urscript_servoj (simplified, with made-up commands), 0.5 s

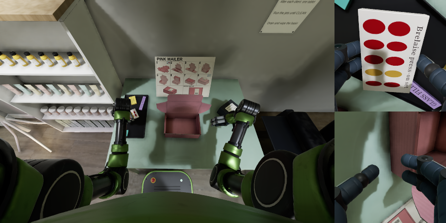R joints 26 2 109 1 -107 -115, 442 -301 107, 6 63 -77, -3 77 63, 28, tips 0 -23 145, 12 22 146, -12 22 146. L joints 1 0 106 -19 -70 -152, 522 261 73, 0 0 -100, 88 48 0, 64, tips 0 40 145, 12 -41 146, -12 -41 146. Torso joints 672. Base. Head 0 60. Camera 100 0 861, 50 0 -87, 0 -100 0
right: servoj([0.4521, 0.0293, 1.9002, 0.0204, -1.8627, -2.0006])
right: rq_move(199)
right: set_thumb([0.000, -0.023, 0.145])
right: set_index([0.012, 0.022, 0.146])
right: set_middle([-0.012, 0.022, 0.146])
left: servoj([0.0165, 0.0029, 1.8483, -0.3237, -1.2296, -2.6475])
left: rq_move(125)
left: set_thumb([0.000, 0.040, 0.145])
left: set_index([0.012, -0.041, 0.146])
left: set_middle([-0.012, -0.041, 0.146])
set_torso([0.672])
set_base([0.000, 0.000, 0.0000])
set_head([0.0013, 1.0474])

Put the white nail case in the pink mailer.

right: set_index([0.012, 0.022, 0.147])
left: servoj([-0.1197, -0.0561, 1.9550, -0.3556, -1.2836, -2.5673])
left: rq_move(155)
left: set_thumb([0.000, 0.023, 0.142])
left: set_index([0.012, -0.025, 0.144])
left: set_middle([-0.012, -0.025, 0.144])
set_base([0.000, 0.000, 0.0001])
